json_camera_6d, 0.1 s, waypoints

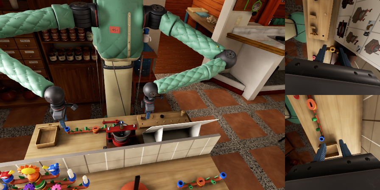R -446 156 936, -8 75 65, 20 65 -73, 43. L 30 127 1071, -8 75 65, 14 66 -74, 39. Base. Camera 975, 9 -76 -65
{"right": {"position": [-0.446, 0.156, 0.936], "rotation": [0.976, -0.071, 0.208, 0.203, 0.652, -0.731], "gripper": 0.043}, "left": {"position": [0.030, 0.127, 1.071], "rotation": [0.987, -0.028, 0.160, 0.139, 0.658, -0.740], "gripper": 0.039}, "base": [0.000, 0.000, 0.000]}

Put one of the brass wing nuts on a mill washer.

{"right": {"position": [-0.446, 0.156, 0.937], "rotation": [0.976, -0.068, 0.205, 0.200, 0.650, -0.733], "gripper": 0.043}, "left": {"position": [-0.025, 0.140, 0.968], "rotation": [0.840, -0.296, 0.455, 0.536, 0.584, -0.610], "gripper": 0.029}, "base": [0.000, 0.000, 0.001]}
